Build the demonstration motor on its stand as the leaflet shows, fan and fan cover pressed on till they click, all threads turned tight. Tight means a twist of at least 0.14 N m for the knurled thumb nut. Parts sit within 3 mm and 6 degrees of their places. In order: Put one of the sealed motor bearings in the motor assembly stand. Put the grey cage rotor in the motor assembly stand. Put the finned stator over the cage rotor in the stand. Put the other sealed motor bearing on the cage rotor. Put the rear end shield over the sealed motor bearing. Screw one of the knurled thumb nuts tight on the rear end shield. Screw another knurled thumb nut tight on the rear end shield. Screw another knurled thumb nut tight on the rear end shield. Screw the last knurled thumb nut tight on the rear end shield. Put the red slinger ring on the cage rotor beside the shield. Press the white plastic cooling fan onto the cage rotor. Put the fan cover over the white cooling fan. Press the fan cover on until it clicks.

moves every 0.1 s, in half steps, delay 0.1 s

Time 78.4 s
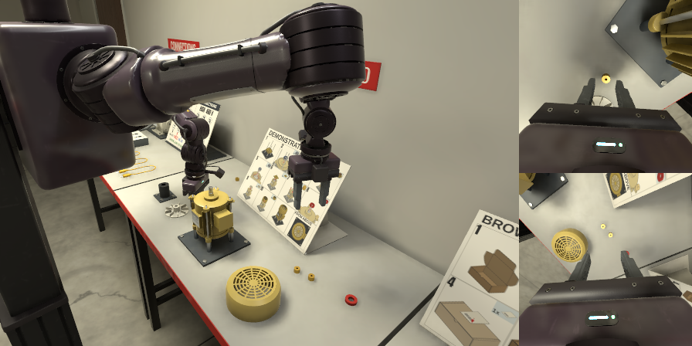C525 R533600417500600500596500527056e518506348 L449649487500600500473500404038e399533518

L497534497
L496534499e497534495
L497524500e493532496
L497512500e497516497
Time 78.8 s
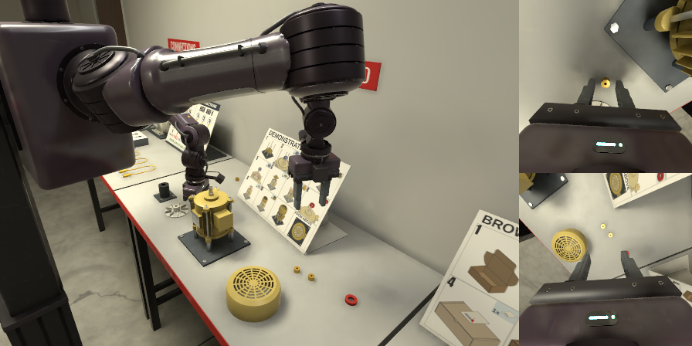C525 R533600416500600500596500527056e518506348 L449654487500600500473500404038e400537517

Le503506497
R496498499
L496500499500500500462
hold
hold
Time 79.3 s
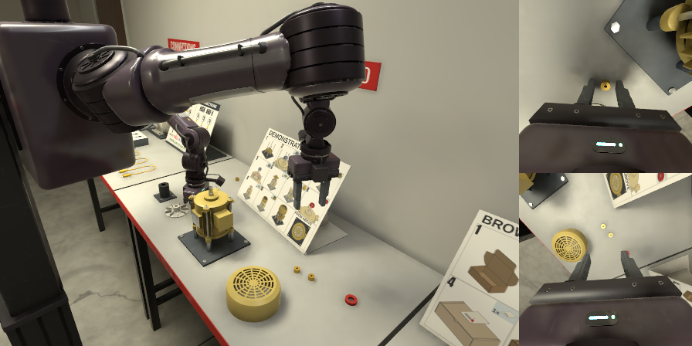C525 R533600416500600500596500527056e518506348 L449656487500600500473500404038e399540517

hold
hold
hold
hold
